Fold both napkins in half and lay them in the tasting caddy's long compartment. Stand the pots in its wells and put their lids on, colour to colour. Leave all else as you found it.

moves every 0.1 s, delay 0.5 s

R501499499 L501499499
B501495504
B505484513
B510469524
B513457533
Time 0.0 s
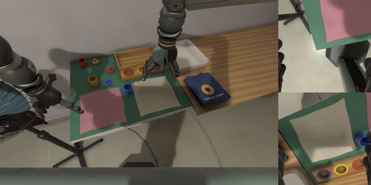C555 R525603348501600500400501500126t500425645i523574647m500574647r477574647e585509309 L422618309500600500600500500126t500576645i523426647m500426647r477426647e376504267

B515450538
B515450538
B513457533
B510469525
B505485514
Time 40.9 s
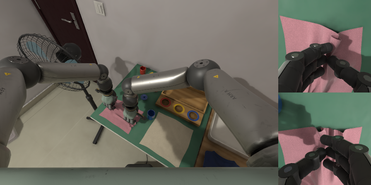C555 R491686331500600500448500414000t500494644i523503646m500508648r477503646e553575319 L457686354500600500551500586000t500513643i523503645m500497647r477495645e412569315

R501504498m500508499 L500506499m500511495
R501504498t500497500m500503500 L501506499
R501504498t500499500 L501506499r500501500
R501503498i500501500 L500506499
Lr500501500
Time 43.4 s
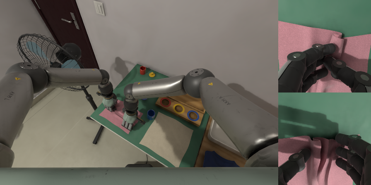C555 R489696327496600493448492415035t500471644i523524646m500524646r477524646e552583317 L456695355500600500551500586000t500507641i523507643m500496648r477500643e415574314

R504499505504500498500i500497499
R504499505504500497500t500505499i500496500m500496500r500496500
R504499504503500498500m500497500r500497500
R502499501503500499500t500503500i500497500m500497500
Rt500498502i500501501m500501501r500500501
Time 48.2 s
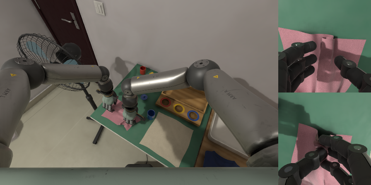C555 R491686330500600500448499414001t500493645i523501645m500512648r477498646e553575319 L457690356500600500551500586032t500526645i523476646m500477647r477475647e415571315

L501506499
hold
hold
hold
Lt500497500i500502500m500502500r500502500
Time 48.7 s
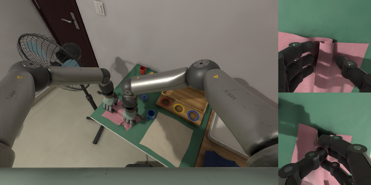C555 R491686330500600500448499414001t500493645i523501645m500512648r477498646e553575319 L457694356500600500551500586034t500527645i523475646m500475647r477475647e417574315

Lt500494500i500504500m500505500r500505500
R500499499 Li500504500
Lt500494500i500504500m500505500
Lt500494500i500504500m500505500r500505500
L501501499t500494500i500504500m500505500r500506500
Lt500494500i500504501m500505500r500501500
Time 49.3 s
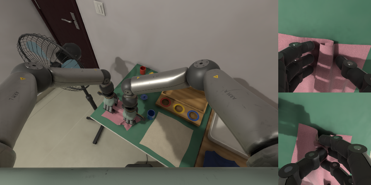C555 R491686330500600500448499414001t500493645i523501645m500512648r477498646e553575319 L457696356500600500551500586031t500525645i523476646m500476647r477475647e418575315

Lt500494499i500504500m500505500
Lt500494499i500505500m500505500
Lt500494500i500506500m500505500
Lt500495500i500505500m500505500
Lt500495500i500505500m500505500r500501500
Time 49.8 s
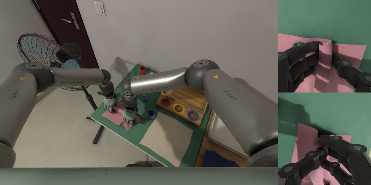C555 R490686330500600500448500414001t500493645i523501645m500512648r477498646e553575320 L457696356500600500551500586016t500518645i523482647m500484647r477477647e418575316

Lt500494500i500506500m500506500
Lt500499499i500506499m500507499
Li500506500m500502499
Li500506500
Li500505500
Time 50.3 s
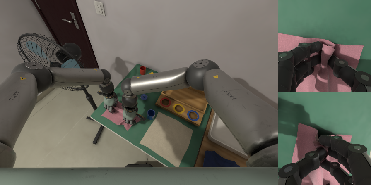C555 R490686330500600500448499414001t500493645i523501645m500512648r477498646e553575320 L457696356500600500551500586006t500513645i523488647m500489647r477475647e418575315

Lt500499500i500501500m500502500r500501500
Lt500496499i500502499m500504499r500503500
Lt500493497i500504498m500505498r500504499
Lt500491496i500505497m500506497r500505498
Lm500506498r500505499
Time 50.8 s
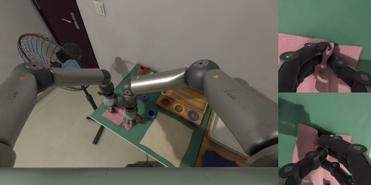C555 R490686330500600500448500414001t500493645i523501645m500512648r477498646e553575320 L457696356499600500551500586003t500511645i523495647m500490647r477477647e418575316

Lt500493497
hold
Li500503499
hold
hold
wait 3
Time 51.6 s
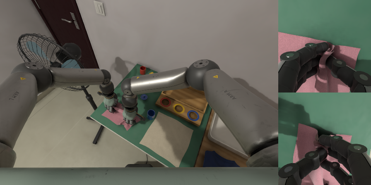C555 R490686330500600500448499414001t500493645i523501645m500512648r477498646e553575320 L457696356499600500551500586001t500509644i523497646m500490647r477482646e418575315

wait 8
L501494499
L501487499
L501482499
L502481498i500503499
L502482497
L501486498
L501491499
hold
L501499499
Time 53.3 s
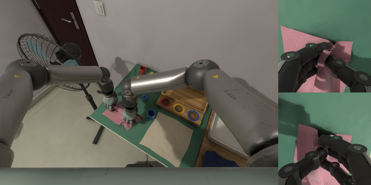C555 R490686330500600500448499414001t500493645i523501645m500512648r477497646e553575319 L457690356500600501551500586001t500508644i523498646m500490647r477482646e415571315

hold
hold
R502492498 L502492498
R504483497 L504483497
R506473497 L507472497500500500500
R509465497 L509465496
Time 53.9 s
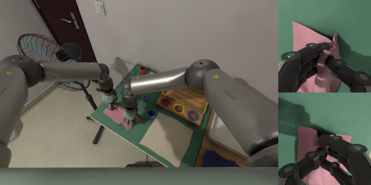C555 R490686330500600500448499414001t500493645i523501645m500512648r477497646e553575319 L458686356500600500551500586001t500508644i523498646m500490647r477482646e414569315

R511459499 L512459498
R513456501500500499500 L514456501
R513457503e513471504 L513457502
R512463503500500500500e511468503 L512463502
R509472503e507471502 L510472502
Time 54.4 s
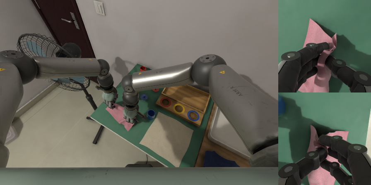C555 R492675329499600500448500414001t500493645i523501645m500512648r477497646e558569321 L460675355500600501551500586001t500508644i523498646m500490647r477482646e411562316

R506482501e504481501 L507482501
R504491500e501492500 L503491500e504493502
hold
hold
hold
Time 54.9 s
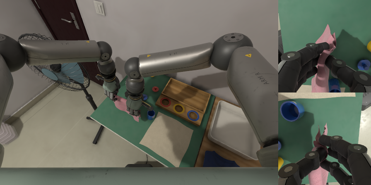C555 R498655331500600500448500415001t500493645i523501645m500512648r477497646e565553323 L466655356500600501551500586001t500508644i523498646m500490647r477482646e412552317

hold
hold
hold
B501500498
B504500490
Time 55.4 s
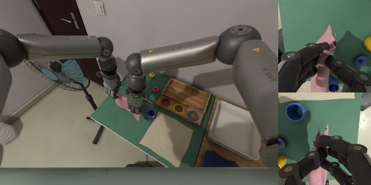C555 R499653331500600500448500415001t500493645i523501645m500512648r477497646e565551323 L467653357500600500551500586001t500508644i523498646m500490647r477482646e413550317

B510500478
B516499464
B521499451
B526498440
B529498433
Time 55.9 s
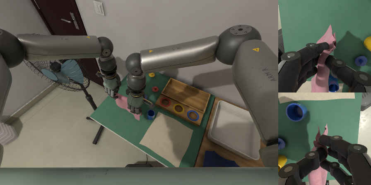C555 R499652331500600500448500415001t500493645i523501645m500512648r477497646e566551324 L467652357500600501551500586001t500508644i523498646m500490647r477482646e413550318

B531497430
B531497428
B531497428
R501499498 B528498434
B525498440
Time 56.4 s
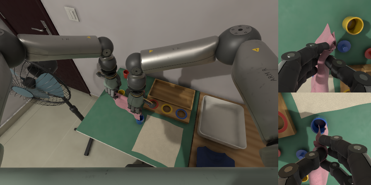C555 R499653331500600500448500415001t500493645i523501645m500512648r477497646e566551323 L467653357500600500551500586001t500508644i523498646m500490647r477482646e413550317

B521498449
B516499462
B511500476
B505500489
hold
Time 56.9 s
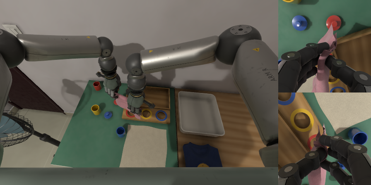C555 R499653331500600500448500415001t500493645i523501645m500512648r477497646e563551322 L467653356499600500551500586001t500508644i523498646m500490647r477482646e410549313

hold
hold
hold
hold
hold
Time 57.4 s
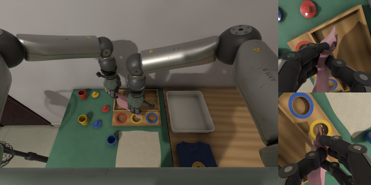C555 R499653330500600500448500415001t500493645i523501645m500512648r477497646e565551322 L466653356499600500551500586001t500508644i523498646m500490647r477482646e412549316

hold
hold
L500498498
hold
hold
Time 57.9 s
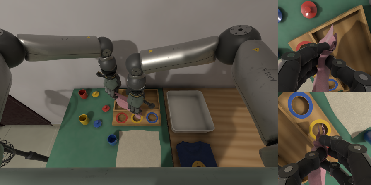C555 R499653331500600500448500415001t500493645i523501645m500512648r477497646e565551323 L467653357499600500551500586001t500508644i523498646m500490647r477482646e413550317

hold
hold
hold
hold
hold
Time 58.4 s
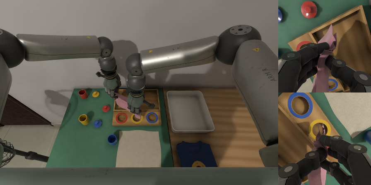C555 R499653331500600500448500415001t500493645i523501645m500512648r477497646e565551323 L467652357499600500551500586001t500508644i523498646m500490647r477482646e413549317

R505501505501496500500 L503501500501496500500
R511503513503491499500 L507503501503491499500
R516505520504487499500 L510505502504487498500
R518506523505485499500 L511506502505485498500
R519507524506484498500 L512507502505484498500
R519506525506484498500 L512507503505484498500
R519506525505484499500 L511507503505484499500
R519506525505484499500 L511506503505484498500
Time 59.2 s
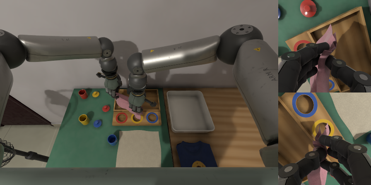C555 R502654335501600503456503410001t500493645i523501645m500512648r477497646e567550323 L468654357500600503543497590001t500508644i523498646m500490647r477482646e413551317

R519507525506484498500 L512506503505484498500
R518507526506484498500 L512506505506484498500
R517508530507486499500e505498499 L510508511507486498500
R513510535509488499500e501502500 L508510519508489499500e514509503
R507510538510493499500 L504510528510493499500e515507503
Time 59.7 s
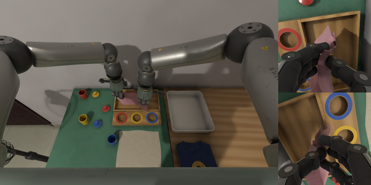C555 R512658350501599512485512402001t500493645i523501645m500512648r477497646e573549322 L474658360501599513514487598001t500508644i523498646m500490647r477482646e415557318

R503511537510497500500 L501511534511497499500
R500518529509499500500 L499518529509499500500
R499524520507500500500 L498523521506500500500
R499528506502501500500e492530499 L499528506502501500500
R500528494498501500500e497530497 L499528494498501500500
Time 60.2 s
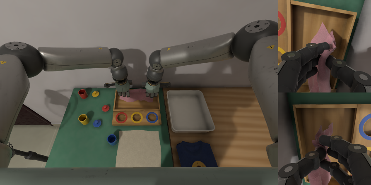C555 R520663368499597525512525404000t500494645i523501645m500512648r477497645e574549322 L480662368499597525488475596001t500508644i523498646m500490647r477482646e421561319

R501525482494500500500e498522497 L500525483494500500500
R501521476491500500500e495515498 L500521476492500500500
R501518474490500500500e494512499 L500518474490500500500
R501516476490500500500 L499516476489500500500
R501513478489500500500 L499513478489500500500
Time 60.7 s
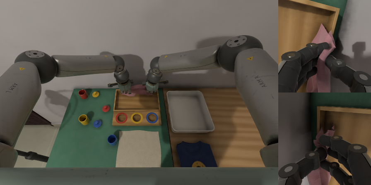C555 R521673379500594535513535407000t500494645i523501645m500512648r477497645e571559322 L479673379499594535487465593001t500508644i523498646m500490647r477482646e425568319

R501510480489500500500 L499511479490500500500
R502509482491500500500 L499508482491500500500
R501507484492500500500 L499506485492500500500
R501503491495500500500 L500503491495500500500
hold
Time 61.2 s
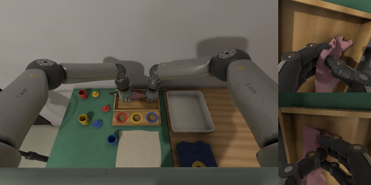C555 R521686367500598518513518402000t500494645i523501645m500512648r477497645e569568321 L479686366499598517487483598001t500508644i523498646m500490647r477482646e428575318

L500499499
hold
hold
hold
hold
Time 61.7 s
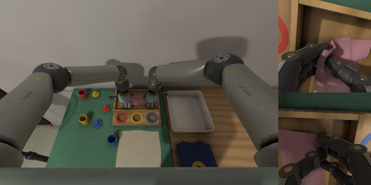C555 R522690360500600504513504401000t500494645i523501645m500512648r477497645e568571321 L479690359500600504487496599001t500508644i523498646m500490647r477482646e430577317

L499499499
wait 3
R500498499t500507496i500500499m500493497r500501499 L500498499t500495498i500500499m500506498
R500496499t500498498i500507501m500499498r500510501 L500496499t500502500i500493501m500500499
R501492499t500489500i500515502m500505499r500519502 L500492498t500510501i500485501m500493499r500499501
R501487498t500486500i500517501m500508499r500516501 L500487498t500513501i500485501m500491499
R500483498t500487501i500513501r500515501 L500483499i500488500m500491500
R500481499 L500481499m500495500
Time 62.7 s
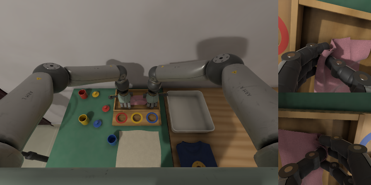C555 R522690360500600504513504401001t500494645i523501645m500512648r477497645e567571321 L479690359500600504487496599001t500508644i523498646m500490647r477482646e430577317

R500480499t500496500i500503500 L500480499i500497500
R500480499r500502500 L500481499
R501484499 L500483499
R501487499 L500487498
R500492498 L500493499
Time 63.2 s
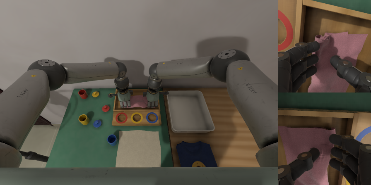C555 R522683360500600504513504401021t500480645i523518647m500519646r477517647e570566321 L479683359500600504487496599021t500520645i523482646m500481646r477481647e427573318

L500497499
hold
hold
L498506502503501500500t500499500i500501500m500501500r500502500
L496513504506503500500t500495500i500504500m500505500r500505500
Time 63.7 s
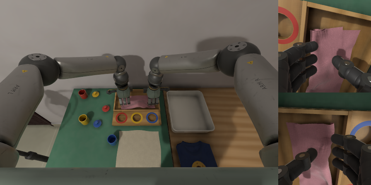C555 R522676360500600504513504401023t500479645i523519647m500520646r477519647e573561322 L479676359500600504487496599023t500521645i523481646m500480646r477481647e425569319

L494519506509505501500
L493523509511506501500t500498500i500501500m500501500r500501500
L493523508511506501500t500496498i500502499m500502499r500503499
L493520507510505501500t500499500i500501500m500501500r500501500e499509497
L496516504506503501500t500498500m500501500r500502500
L499510501503501500500t500493498i500503499m500503499r500504499
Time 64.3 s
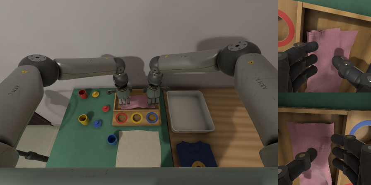C555 R522676360500600504513504401023t500479645i523519647m500520646r477519647e572561322 L478680361499599510490490599019t500519645i523483646m500483646r477483647e424572318

L500508499t500487495i500507498m500507498r500507498
L500508499t500501501i500500501m500500501r500499501
L500504499i500499501r500497501
L500500499
Li500497501r500496501
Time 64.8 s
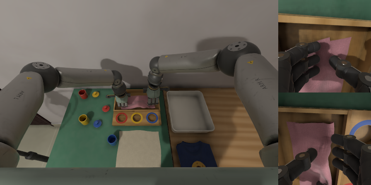C555 R522676360500600504513504401023t500479645i523519647m500520646r477519647e573561322 L475691365499597525499475597013t500516644i523485646m500485646r477486646e423577316

Lm500497501
Lr500496501
L500502498i500497501m500496501
L500503498r500496501
hold
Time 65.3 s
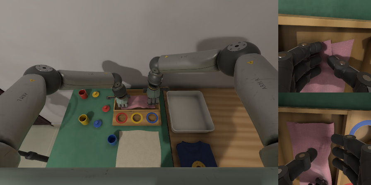C555 R522676360500600504513504401023t500479645i523519647m500520646r477519647e572561322 L475694366499597526498474597009t500515645i523487646m500488646r477488646e424578316

L500503498i500496502m500496502r500495502
Lm500495502
Li500495502
Lr500494502
L500504502i500495502m500495502
L500503506
L499504510m500495502
L499504511i500496502
L499504511m500496502r500496502
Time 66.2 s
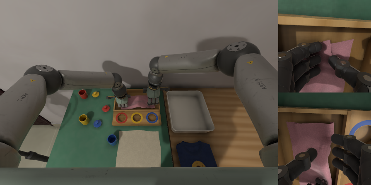C555 R522676360500600504513504401023t500479645i523519647m500520646r477519647e572561322 L475694366499597526498474597011t500515645i523487646m500487646r477487646e424578316

L499504511
L499505510r500497502
L499505510
L498505510m500497501r500498501
L498505508i500498501m500498501
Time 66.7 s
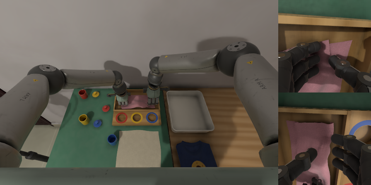C555 R522676360500600504513504401023t500479645i523519647m500520646r477519647e572562322 L475693371500597526498474597013t500515645i523485647m500485647r477484647e427579317

L499505505r500498501
Lr500499501
Lm500498501
Li500498501
Lm500498501
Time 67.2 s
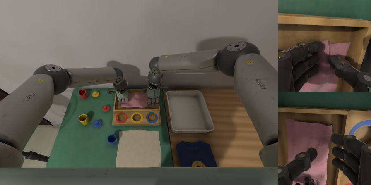C555 R522676360500600504513504401023t500479645i523519647m500520646r477519647e572562322 L475693377500597525498475597013t500515645i523485647m500484647r477484647e430579318

hold
L499503499t500498500i500502500m500502500r500502500
L499497499t500499500i500501500m500501500r500501500
L498493499500501499500t500494498i500503499m500503499r500503499
L497492499500505494500t500498500i500502500m500502500r500502500
L496493499500509489500t500497499i500502499r500502499
L495496499500511487500t500501500i500499500m500499500r500499500
L495499500499511488500t500501500i500500501m500501500r500501500
